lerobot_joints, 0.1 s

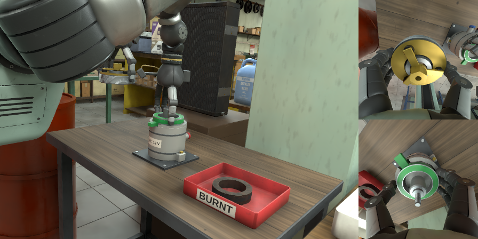R joints 124 12 -117 99 -66 30 122, 508 -30 135, -1 0 -100, 59 81 0, 90, tips 0 -56 145, 23 45 147, 0 52 147, -23 48 146. L joints 145 29 -129 112 -67 40 -101, 483 178 229, 0 1 -100, 8 -100 -1, 105, tips 0 63 145, 23 -55 147, 0 -60 147, -23 -56 147. Torso joints 607. Base. Camera -112 -590 330, 75 62 -24, 65 -76 7
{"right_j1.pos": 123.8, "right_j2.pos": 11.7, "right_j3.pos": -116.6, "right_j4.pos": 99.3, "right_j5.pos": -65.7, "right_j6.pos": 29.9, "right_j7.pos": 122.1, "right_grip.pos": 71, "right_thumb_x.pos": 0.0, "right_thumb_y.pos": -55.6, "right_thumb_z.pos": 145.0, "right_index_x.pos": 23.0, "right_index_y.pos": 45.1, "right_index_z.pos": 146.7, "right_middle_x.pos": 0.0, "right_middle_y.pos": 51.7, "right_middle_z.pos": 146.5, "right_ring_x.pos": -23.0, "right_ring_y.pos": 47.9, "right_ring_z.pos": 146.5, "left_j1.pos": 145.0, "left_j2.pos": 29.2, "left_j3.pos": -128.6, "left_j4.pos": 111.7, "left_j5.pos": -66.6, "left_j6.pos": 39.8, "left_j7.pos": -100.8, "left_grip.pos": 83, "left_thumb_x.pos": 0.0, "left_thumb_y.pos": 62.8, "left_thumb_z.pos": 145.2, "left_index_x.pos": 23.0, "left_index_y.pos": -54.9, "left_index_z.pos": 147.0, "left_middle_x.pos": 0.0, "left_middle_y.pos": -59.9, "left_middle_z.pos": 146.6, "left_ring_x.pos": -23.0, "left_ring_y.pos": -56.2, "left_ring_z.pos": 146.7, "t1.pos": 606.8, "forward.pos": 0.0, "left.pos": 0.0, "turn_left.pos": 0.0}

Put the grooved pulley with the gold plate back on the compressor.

{"right_j1.pos": 126.5, "right_j2.pos": 11.6, "right_j3.pos": -116.5, "right_j4.pos": 98.8, "right_j5.pos": -66.3, "right_j6.pos": 32.8, "right_j7.pos": 121.6, "right_grip.pos": 83, "right_thumb_x.pos": 0.0, "right_thumb_y.pos": -63.2, "right_thumb_z.pos": 144.9, "right_index_x.pos": 23.0, "right_index_y.pos": 59.8, "right_index_z.pos": 146.7, "right_middle_x.pos": 0.0, "right_middle_y.pos": 61.8, "right_middle_z.pos": 146.6, "right_ring_x.pos": -23.0, "right_ring_y.pos": 59.5, "right_ring_z.pos": 146.5, "left_j1.pos": 145.3, "left_j2.pos": 29.2, "left_j3.pos": -128.5, "left_j4.pos": 111.7, "left_j5.pos": -66.8, "left_j6.pos": 40.0, "left_j7.pos": -100.8, "left_grip.pos": 72, "left_thumb_x.pos": 0.0, "left_thumb_y.pos": 23.9, "left_thumb_z.pos": 143.9, "left_index_x.pos": 23.0, "left_index_y.pos": -34.6, "left_index_z.pos": 147.0, "left_middle_x.pos": 0.0, "left_middle_y.pos": -35.8, "left_middle_z.pos": 147.6, "left_ring_x.pos": -23.0, "left_ring_y.pos": -34.8, "left_ring_z.pos": 146.8, "t1.pos": 607.8, "forward.pos": 0.0, "left.pos": 0.0, "turn_left.pos": 0.0}
